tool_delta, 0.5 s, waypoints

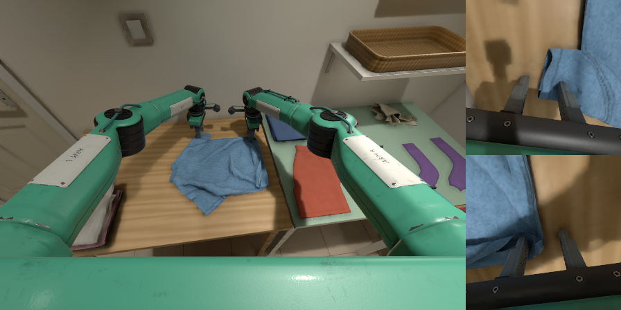R 84 676 628, 0 100 -5, -12 5 99, 44. L -159 677 647, 0 100 -3, -13 -3 -99, 40. Base. Head 0 53. Camera 693, 0 80 60, 100 0 0

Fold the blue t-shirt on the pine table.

R500500505 L500500504 B500500500 E499500
